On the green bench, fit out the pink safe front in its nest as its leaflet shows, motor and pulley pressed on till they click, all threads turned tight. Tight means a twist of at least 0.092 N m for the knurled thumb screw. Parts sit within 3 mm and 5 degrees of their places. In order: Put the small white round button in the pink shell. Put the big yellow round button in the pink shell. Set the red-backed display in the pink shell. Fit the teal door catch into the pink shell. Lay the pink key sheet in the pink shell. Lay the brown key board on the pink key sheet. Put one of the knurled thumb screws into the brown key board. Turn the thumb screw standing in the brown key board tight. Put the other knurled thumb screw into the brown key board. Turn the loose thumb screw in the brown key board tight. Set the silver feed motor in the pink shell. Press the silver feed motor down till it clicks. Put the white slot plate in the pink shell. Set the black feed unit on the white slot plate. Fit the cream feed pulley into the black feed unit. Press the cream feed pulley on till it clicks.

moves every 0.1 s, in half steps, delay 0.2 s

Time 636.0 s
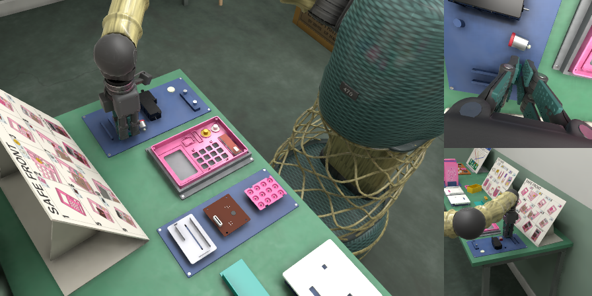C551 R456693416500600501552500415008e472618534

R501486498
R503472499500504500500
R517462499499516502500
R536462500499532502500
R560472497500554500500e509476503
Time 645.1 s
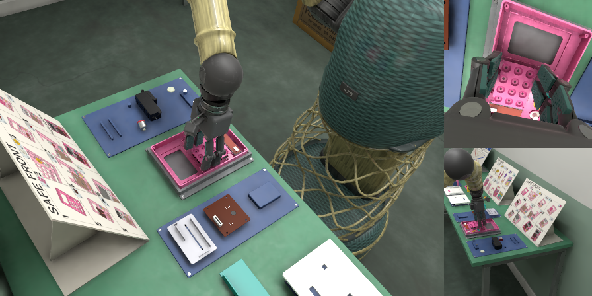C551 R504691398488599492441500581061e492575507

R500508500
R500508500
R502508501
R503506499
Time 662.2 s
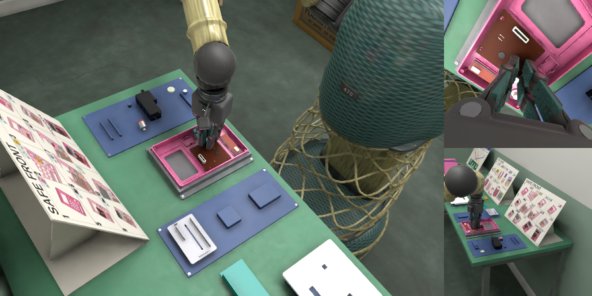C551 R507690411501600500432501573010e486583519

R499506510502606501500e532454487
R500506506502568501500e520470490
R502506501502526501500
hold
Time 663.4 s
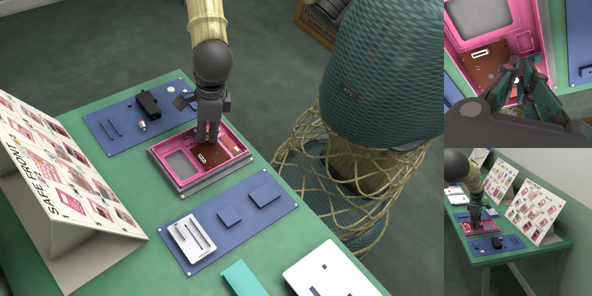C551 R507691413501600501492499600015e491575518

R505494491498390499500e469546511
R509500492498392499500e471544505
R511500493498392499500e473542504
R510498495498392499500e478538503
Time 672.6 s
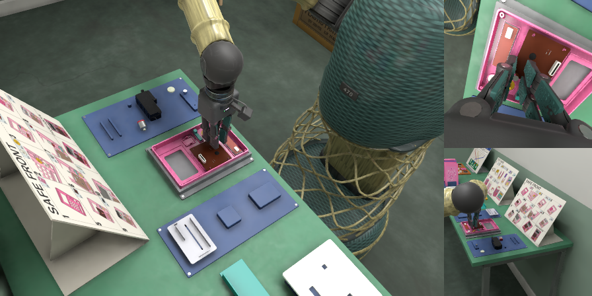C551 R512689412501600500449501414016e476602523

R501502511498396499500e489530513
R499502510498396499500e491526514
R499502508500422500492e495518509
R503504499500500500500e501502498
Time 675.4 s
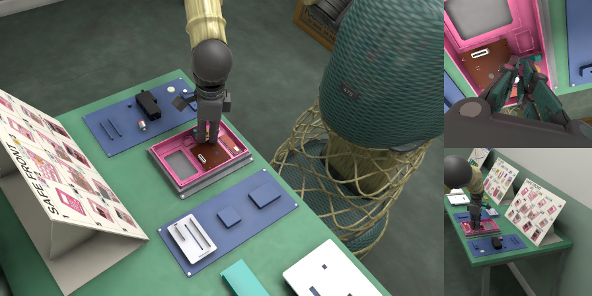C551 R507690413501600500484500599012e488580520

R506496489498392499500e473544506
R507500492498392499500e475542504
R510500495500390500500e478538501
R512500496500392500500e480536502
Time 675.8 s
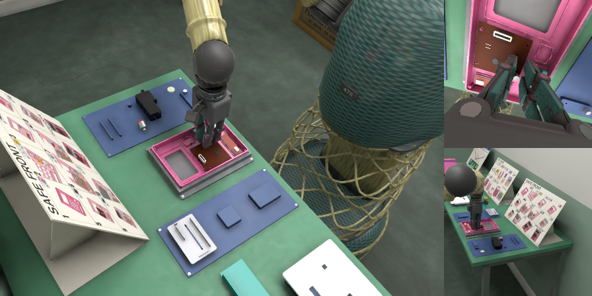C551 R508690411501600500424501565016e483588521

R511500498498392499500e482534504
R510500501498392499500e483532507
R512500502498392499500e485532506
R511500504500392500500e485532508
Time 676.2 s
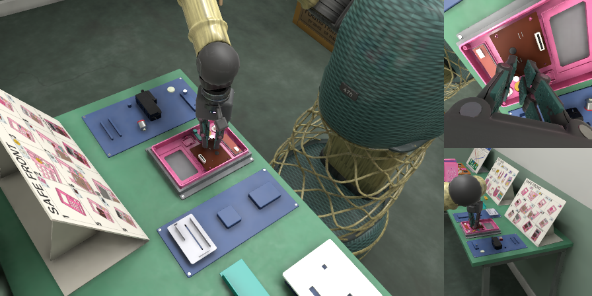C551 R510689410501600500401501488016e479596521

R508500507500394500500e487532508
R506500508498394499500e488530511
R506502508498396499500e490526511
R503502510500396500500e490526511
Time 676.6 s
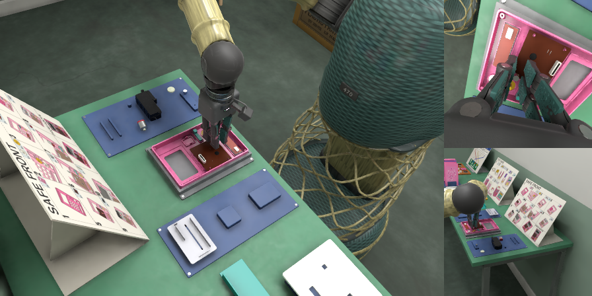C551 R512689411501600501440501420016e476603523

R503502510500396500500e488534511
R501502509498396499500e489532513
R499504508500416500492e492522510
R500502500500490500500e500502500
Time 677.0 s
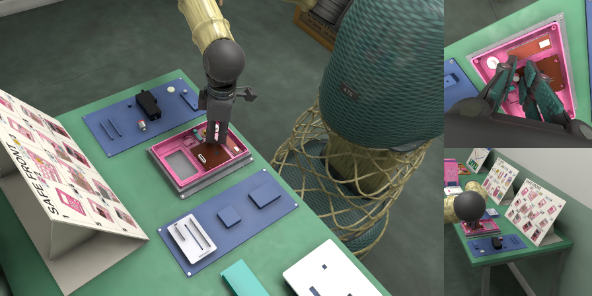C551 R513690413501600500514500401016e474609526

R503504492501566498500e505484491
R501504490503600499500e507476485
R499506489502606501500e510474484
R498506489502606501497e509474486
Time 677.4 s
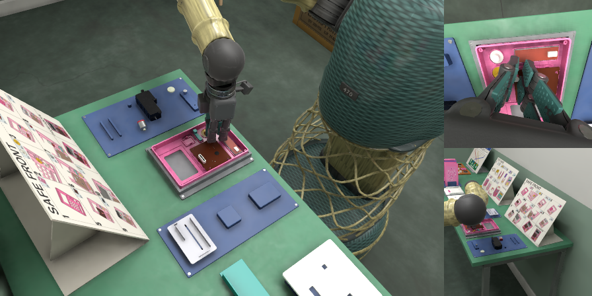C551 R513690413501600500506500400010e474607525

R495506490500604500500e509478486
R494506492500606500500e510474489
R492506493502608501500e512472489
R492506493502610501500e512472489
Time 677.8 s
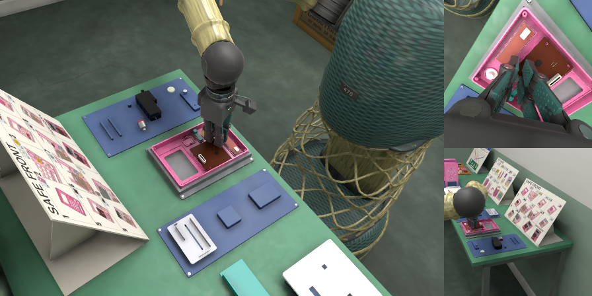C551 R512690411501600500434501425010e477601522

R491506497502610501500e513470492
R490506499500610500500e516468495
R489506501499610502500e518468498
R490506503501610503500e518468496
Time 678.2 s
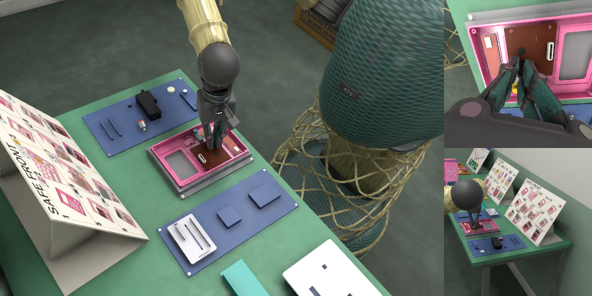C551 R510690410501600501400501496010e480594521

R490506505502610501500e518466496
R492506506502610501500e520462496
R493506508502612501500e523460495
R497506509502612501500e527458496
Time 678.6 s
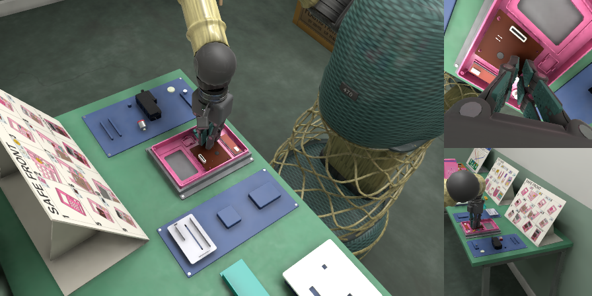C551 R508690411501600501429501570010e484587521

R497506508501596503500e525462494
R499504504501556503500e515476494
R499504502
R500504500500504500500
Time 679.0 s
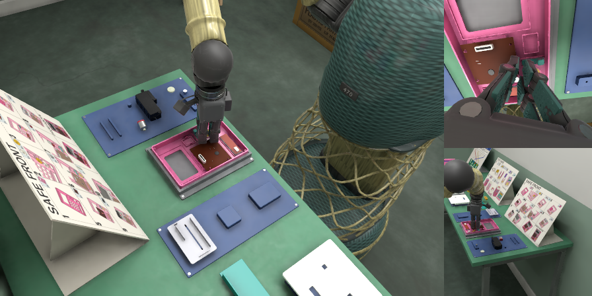C551 R507690413501600500495500600010e488580520

hold
R501504498500488500506
R502498494500446500500
R501494490500408500500e478534503
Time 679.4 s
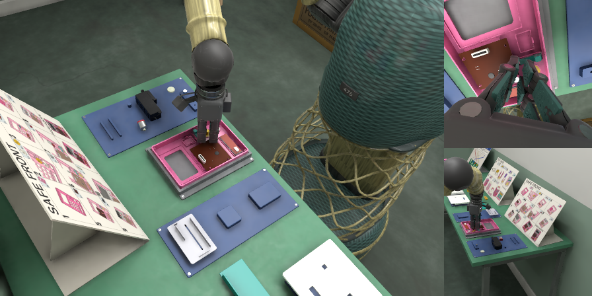C551 R507690413501600500496500600010e488580520

R504492489498394499500e473542506
R505498491498392499500e475542504
R509500492500392500500e478538501
R511500493498392499500e480536502
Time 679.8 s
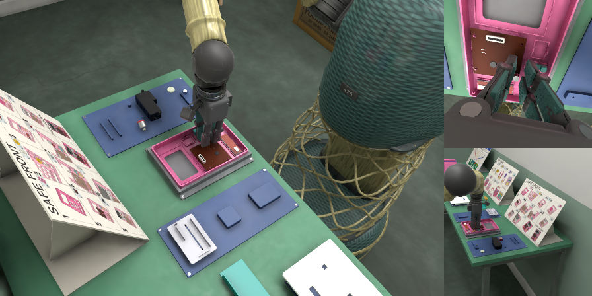C551 R507690411501600500435501576016e483588521

R512500496498390499500e482534504
R511500499498392499500e482534502
R510500501498392499500e484534505
R511500504498392499500e485532506
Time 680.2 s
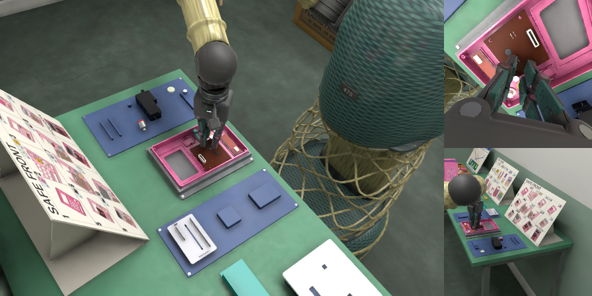C551 R510690410501600500400501504016e479595521

R511502506500392500500e485532506
R509500505499394502500e487530506
R508500507498394499500e489530509
R505500510498396499500e489528513
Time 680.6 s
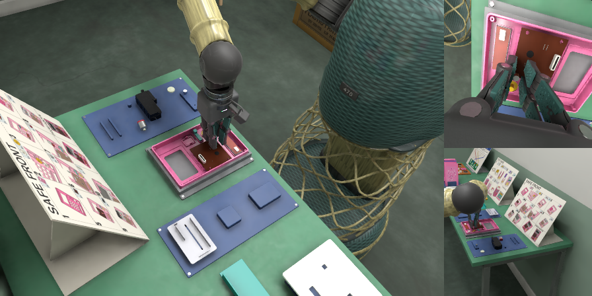C551 R512690411501600501435501424016e476602523

R503502510498396499500e490528511
R501504509500396500500e490528511
R499504510500396500500e492528512
R500502506500430500492e495518509
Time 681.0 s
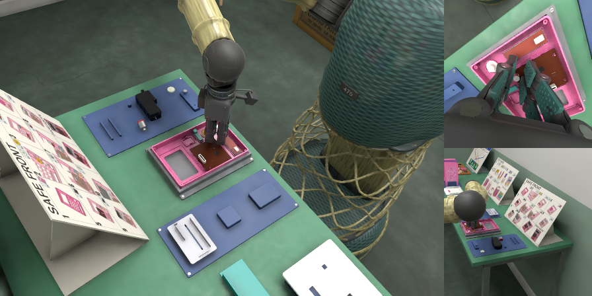C551 R513690413501600500498500400016e474608525

R503502499500510500500
R503502491500574500500e506482489
R502504488502600501500e504480487
R499504489502606501497e507476485
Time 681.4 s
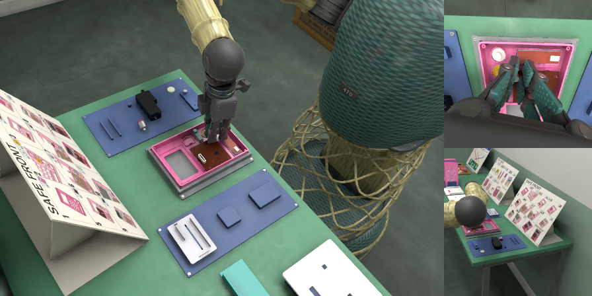C551 R513690414501600500521500402010e474609525

R498506489500606500500e508474488
R495506490500606500500e510474489
R492506491500606500500e510476489
R492506493500608500500e511474491
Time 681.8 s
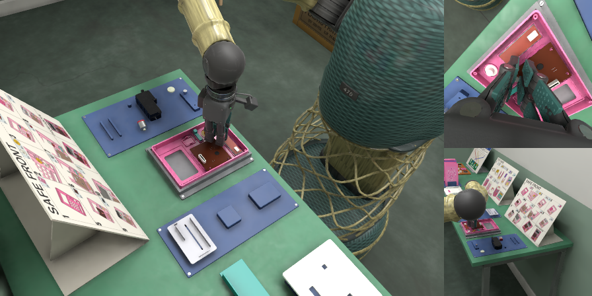C551 R512690412501600500446501416009e476603523

R491506495500610500500e513472492
R489506496502610501500e513470492
R490506499502610501500e515470494
R489506501500610500500e516468497
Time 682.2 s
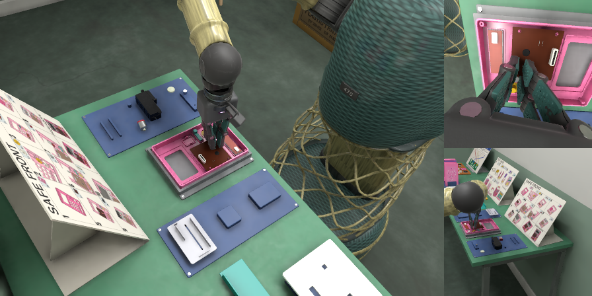C551 R510690410501600501402501480009e479597521

R489506502500610500500e518468498
R490506505501610503500e518466496
R492506506501610503500e520464496
R493506508502610501500e522462497
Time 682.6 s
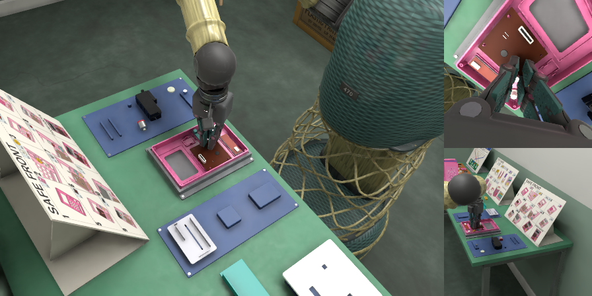C551 R508690411501600500419501558009e482590521

R497506509502610501500e525460496
R497504508502590501500e523464495
R499504504502546501500e512480496
hold
